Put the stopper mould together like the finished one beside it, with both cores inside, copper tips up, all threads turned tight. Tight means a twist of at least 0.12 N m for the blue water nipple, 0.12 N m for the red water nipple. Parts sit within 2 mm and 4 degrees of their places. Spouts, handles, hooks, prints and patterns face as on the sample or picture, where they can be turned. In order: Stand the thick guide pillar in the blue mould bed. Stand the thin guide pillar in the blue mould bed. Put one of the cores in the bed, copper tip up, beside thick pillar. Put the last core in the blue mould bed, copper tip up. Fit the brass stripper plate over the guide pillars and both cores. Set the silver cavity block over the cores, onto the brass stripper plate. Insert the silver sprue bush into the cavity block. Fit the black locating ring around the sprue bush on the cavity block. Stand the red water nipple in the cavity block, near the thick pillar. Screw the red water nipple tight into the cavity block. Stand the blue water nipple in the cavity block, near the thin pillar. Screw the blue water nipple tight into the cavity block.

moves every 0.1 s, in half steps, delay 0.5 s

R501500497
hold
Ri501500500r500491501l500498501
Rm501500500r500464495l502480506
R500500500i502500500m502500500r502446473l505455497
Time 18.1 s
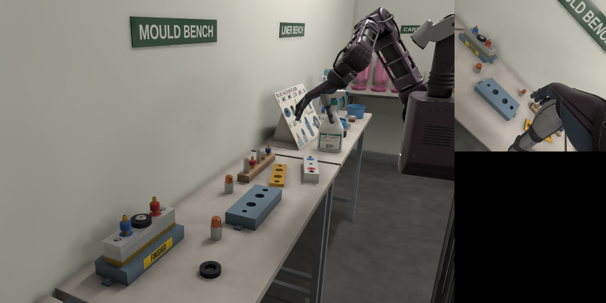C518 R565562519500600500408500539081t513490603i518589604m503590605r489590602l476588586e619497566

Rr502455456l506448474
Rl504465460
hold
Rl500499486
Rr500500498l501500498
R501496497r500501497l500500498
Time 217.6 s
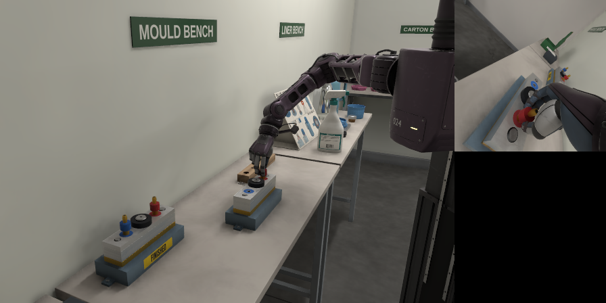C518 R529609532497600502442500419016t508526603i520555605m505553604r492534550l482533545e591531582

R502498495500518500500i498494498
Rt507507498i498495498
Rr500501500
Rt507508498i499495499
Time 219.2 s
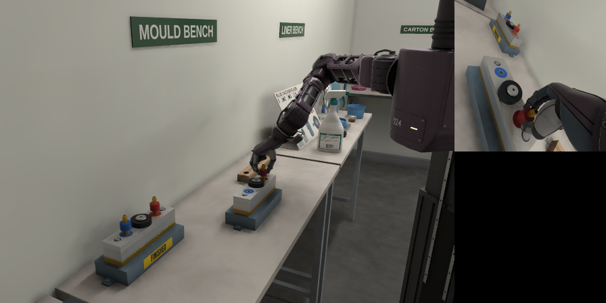C518 R530608532499600503400500497016t509525604i520554605m505554605r492536547l481535543e588532581

Rt512524490
Rm499489496
hold
R501500497500502500500t513524490
R501500497500512500500
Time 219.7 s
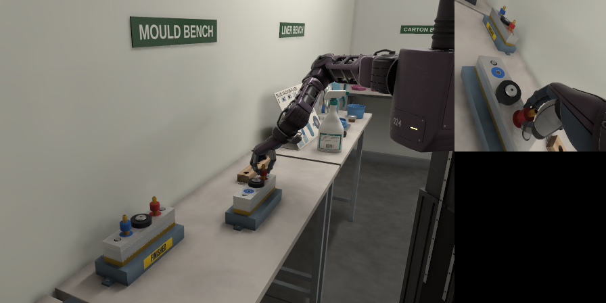C518 R530609532500600503400500501016t510525604i520554605m505553605r492536547l481535543e587532580

R501500497500522500500
R501500497500526500500
R500498496500522500500
R500498496502514499500t514523491i498487495m500491496
hold
Rt515522491
hold
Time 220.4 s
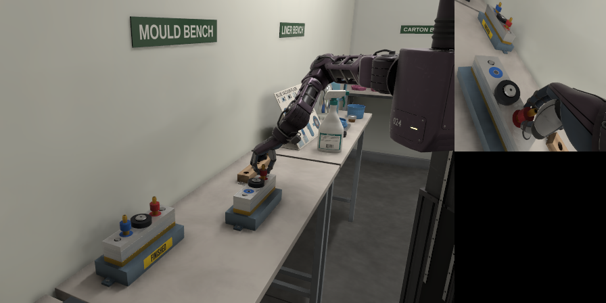C518 R530609532500600503400500507016t510525604i520555605m505553605r492536547l481535543e585532580

Rt513523491
Rt509526489i497485495m500488495
Rt509528487i497484494m500488494
hold
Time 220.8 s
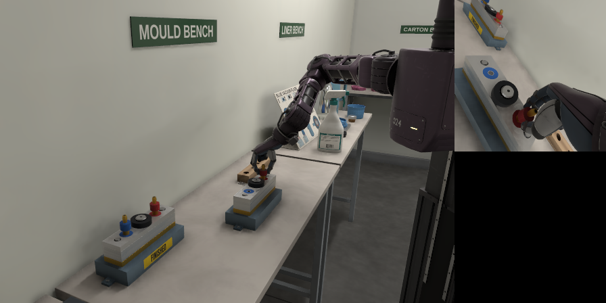C518 R530609532501600503401500517016t509525604i521555605m505553605r492536547l481535543e583533579

Rt508528488
Rt504515496i498492498m499494498
Rt499500500i499500500m500499500
R501500497500496500500t500498500i500502500m500502500
R501500497500488500500t501496500i500504500m500504500
R502500499500472500500t501493500i500507500m500507500r500500501l500500501
R500500500500452500500t499494500i499508500m500508500r500498505l501498502
R502500499500434500500t498496500i499503500m500505500r500499503l501498504
R502500499500420500500t498499500m500501500r500498505l500499503
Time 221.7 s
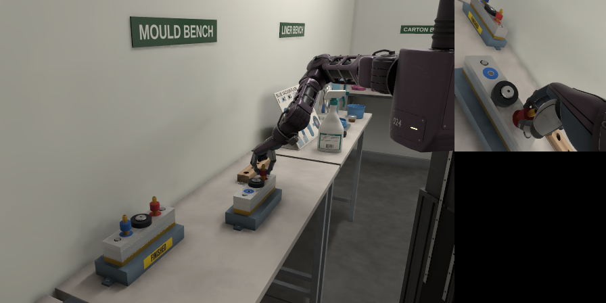C518 R530608532501600504401500517018t514524605i521555605m505554605r492536547l481535543e583533579

R502500499500416500500r500499504l500500502
R499498498498422501500r500499504l500501503
R499498498498430501500r500500502
R499498498500436500500r500500502
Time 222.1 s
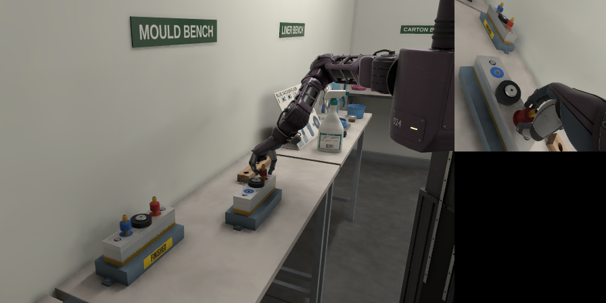C518 R530609532500600504400500499031t515518605i521561605m505561605r492536548l481534544e587532580

R501500497500436500500r500500501l500500501
R500500496500432500500
R500500496500428500500l501499501
R502498495500418500500
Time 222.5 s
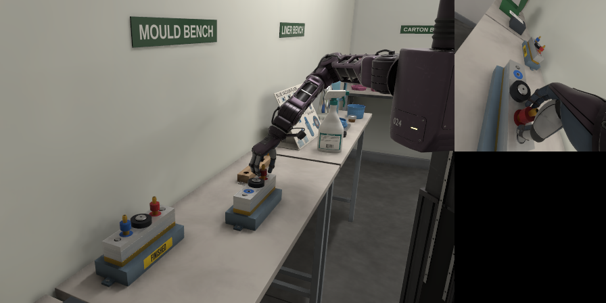C518 R530609532499600503415501448033t513516605i520562605m505562605r492534554l482533547e593531582

R502498495498406501500
R502498495498400501500
R500498496500398500500
R501498497500396500500e423506461
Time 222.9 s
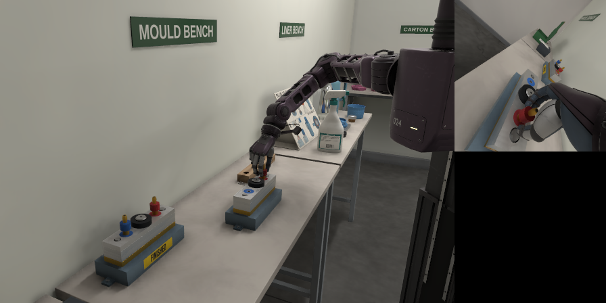C518 R529609533498600502445500416032t513517605i520561605m505562605r492534556l482534549e590531582

R501500497500400500500
R501500497500412500500
R502500499502432499500e452500468
R502498499502460499500
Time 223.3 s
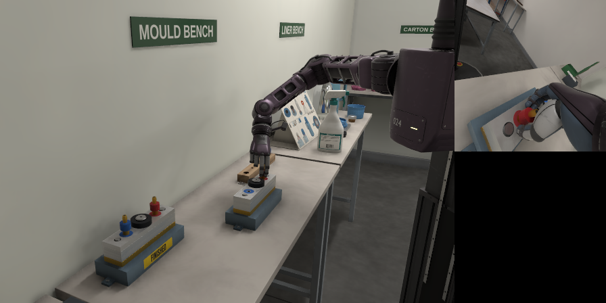C518 R530609532496600500502500400032t513517605i520561605m505562605r492534556l483533550e581533578

hold
hold
hold
Rt500505500i500496500m500495500
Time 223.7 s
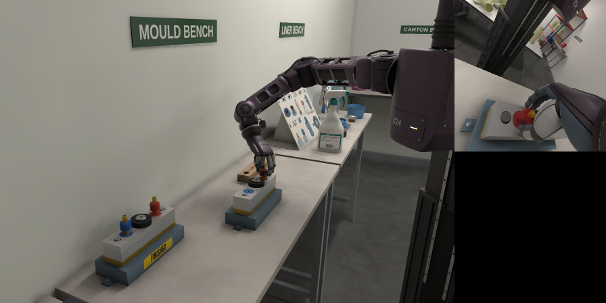C518 R529609532497600497564499423032t513517605i520561605m505562605r492534556l483533550e567534571

hold
Rt500505500i500496500m500495500
R502500499500504500500t500505500i500496500m500496500
R502500499500510500500t500502499i499500500m500499499
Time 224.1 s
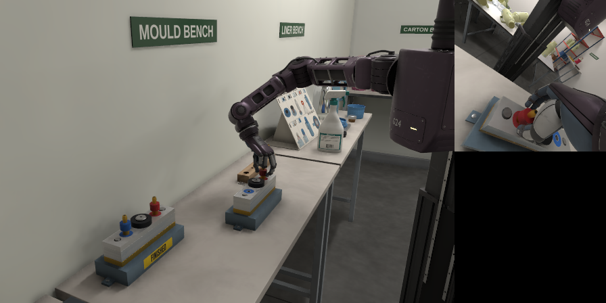C518 R530608532498600497576499435032t513517605i520561605m505562605r492534556l483533550e564533568

R502498499500520500500t500508498i499498500m500496499r500500499l500500499
R503498498500540500500t501515495i499495498m500494497r500500497l500500498
R503500498501558502500t502517495i499493498m500493497
R503498498501574502500m500493497l500500498
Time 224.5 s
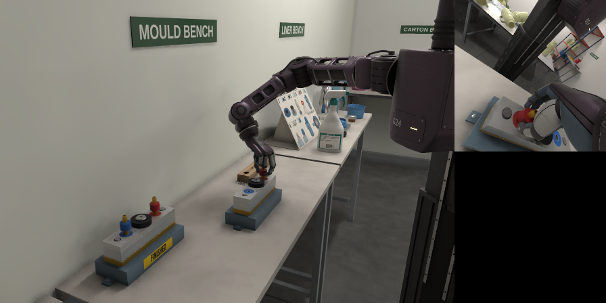C518 R529609532498600497576499435023t513521605i520557605m505557605r492534556l483533550e564533568

R503498498500580500500t505517495i499494499m500492497r500500498l501500498
R503498498500584500500t507518494i499494498r500500498
R503498498500584500500t508519494i499492498m499491497r500500498l500500498
R503498498500584500500t509519494i499491498m499490497r500500498l500500498
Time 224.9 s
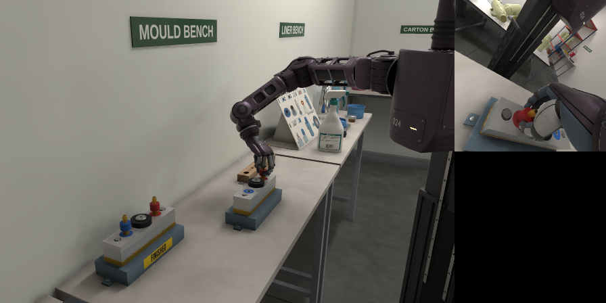C518 R529609532498600498562500422019t511523604i519555605m505555605r492534554l482533549e568533571

R506498499498584501500
R506498499500578500500t511518494m500493497r500500498l500501498
R508498498500564500500t511513496i499492498m500497499r500500498
R507498496500540500500t512507498i499494498m500499500r500501498
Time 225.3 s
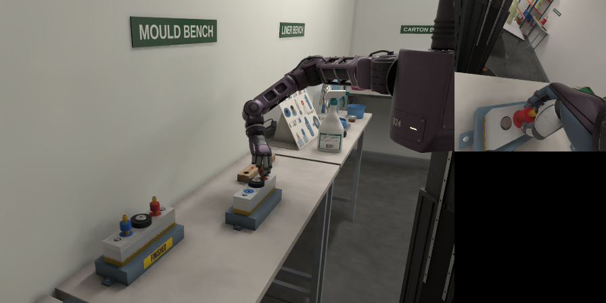C518 R529609532497600500520500402017t508525603i519555605m506554604r492534552l483533547e576533576

R509498495t510503500i499496499m500502501l500501499
Rt509500500i499497499m500504501
Rt508499501i499498500m500503501r499501500l500501500
Rt507498501m500502501r499501501l500500501
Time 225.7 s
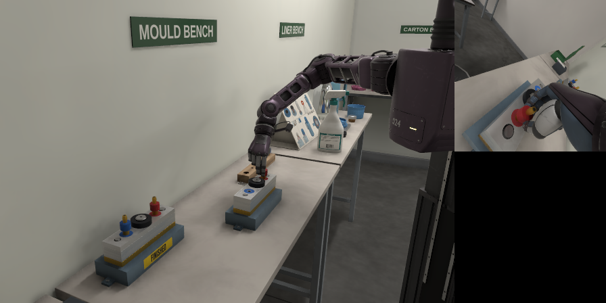C518 R529609532497600501461500408011t507529603i520556605m505550603r492534549l482533544e588532581

R507500496500508500500t509506499i499494498m500498499r500500502l500499502
R505500497500522500500t506518494i499489496m500493497
R505500497502540499500t507528488i499484494m500488494r500501500
R505500497502552499500i499485495r500501499l500501499
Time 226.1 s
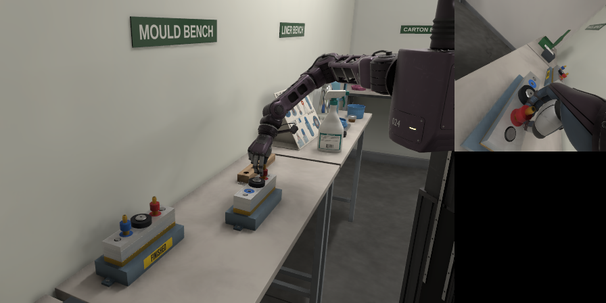C518 R528609532497600501450500414012t507528603i520556605m505551604r492534548l482535543e590532581

R506500494500552500500t508527489i498484495r500501498
R505498493498544501500m499489495
R505498493500530500500t511526489r500501498l500500499
Rt513524490i497486495
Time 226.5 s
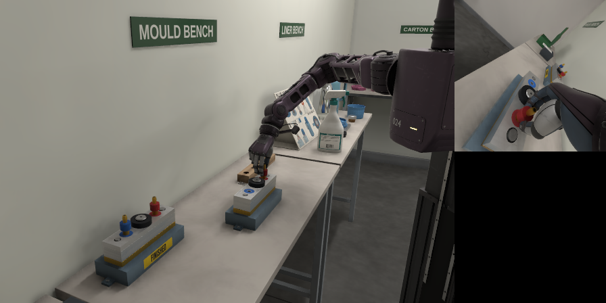C518 R529609532497600502444500417017t511524604i519556605m505552604r492535550l482534545e591531582

Rt514520492i497488496m500491496
Rt515517494i498490497m500493497
Rt515515495i498491497m500494498
Rt514514495i498492497m499495498
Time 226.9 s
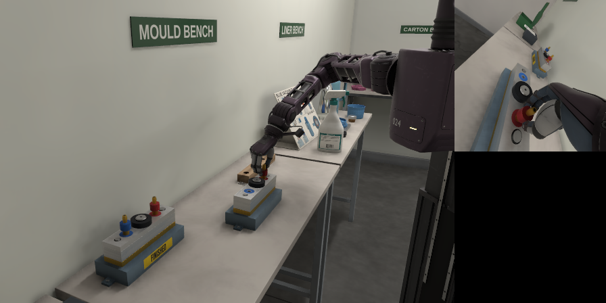C518 R529609533498600502421500439013t507527603i520554605m506551604r492536548l482535544e593531582

Rt513513496
Rt513512496m500496498
Rt514516495i498489497m500495498
R503498494500502500500t516523491i498486496m500492497
R503498494500512500500t516526489i498484495m500491496
R505498493500520500500
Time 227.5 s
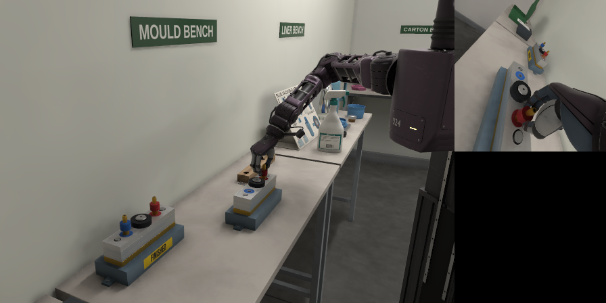C518 R529609533498600503417500444013t507527603i520555605m505550604r492536547l481535543e593531582

R506498490500524500500t514522491i499486495m500499499
R505498488500522500500t513517493i500489496m500501500
Rt512512496i500491498m500503502
Rt510508497i499493498m500504502
Rt509506498i499494498m500504502
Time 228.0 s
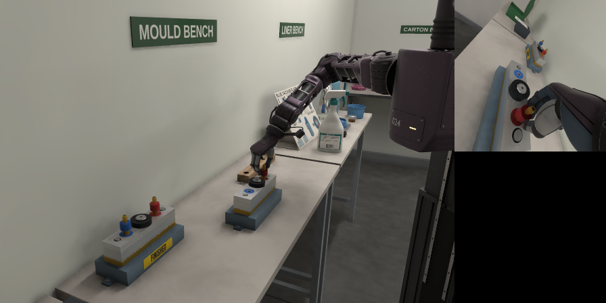C518 R529609533498600503413500450009t510529603i518555605m505545602r492536547l481535543e593531582

R503498489500500500500t508504499i499494498m500503501
Rt508506498i500492498m500501500
Rt509513496i499490497m500497498
Rt510521492i499486496m500493497r500500501
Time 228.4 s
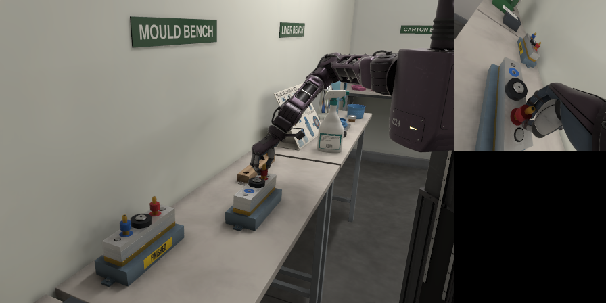C518 R529609533499600503409500459010t509529603i520556605m505547603r492536547l481535543e593531582

Rt510526489i498484494m500491496
Rt510527488i498483494
R503498489500504500500i498482494r500500499
R503498489500510500500t510525489i499483494
R503498489500516500500t510523491i499484495m499494498
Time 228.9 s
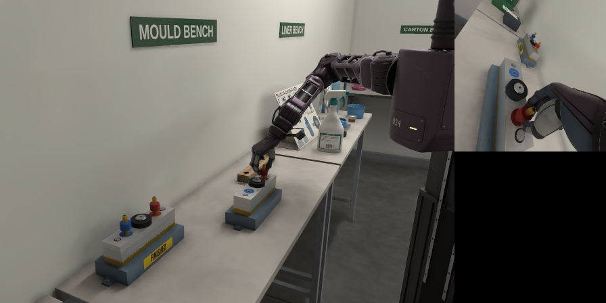C518 R529609533499600503409500459014t510526604i519556605m505550604r492536547l481535543e593531582

R503498489500516500500t511520492i499488496m500496498
R503498489498512501500t511516495i499489497m500499500
R501498490498506501500t510512497i499491498m500501501
Rt509509498i499493498m500502501
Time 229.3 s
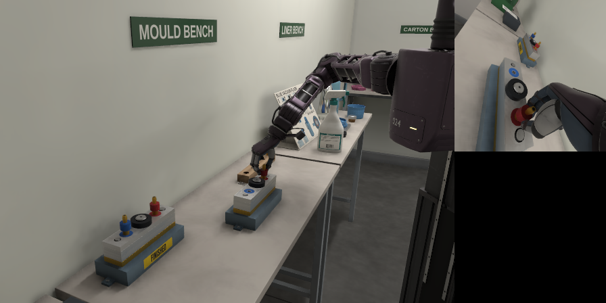C518 R529609533499600503408500460012t510527603i518555605m505548603r492536548l481535543e593531582

Rt507506499i499494499m500502501
Rt507504499i499496499m500503501r500500501
Rt506503499i500497499r500499502l501500501
Rt506503499r500499503l501499502
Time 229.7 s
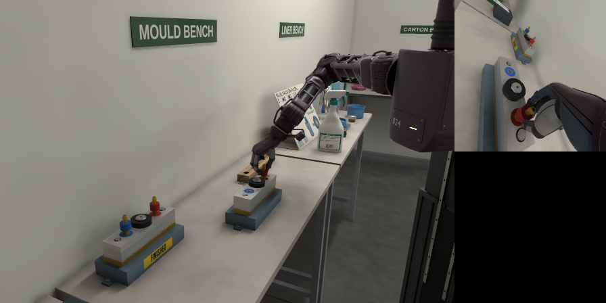C518 R529609533499600503405500469012t510527604i519555605m505547603r492536547l481535543e592532582

Rt507505499i500496499m501499499
Rt508511497i499493498m500497498
R501500493500502500500t509519494i499489497m500493497
R502500492500506500500t510530487i498483494m499488494r500500499l500501500
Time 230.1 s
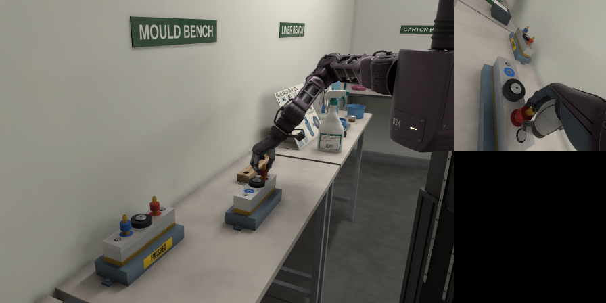C518 R529608533498600503405499470014t509526604i519555606m505550605r492536547l481535543e592532582

R502498492500512500500t510535483i498481493m499487494l500501499
R502498492500520500500t511534482i497480492r499501498
R501498490500530500500i496479491l500501498
R500498488500532500500t511530485i496481492m501498499r500501498
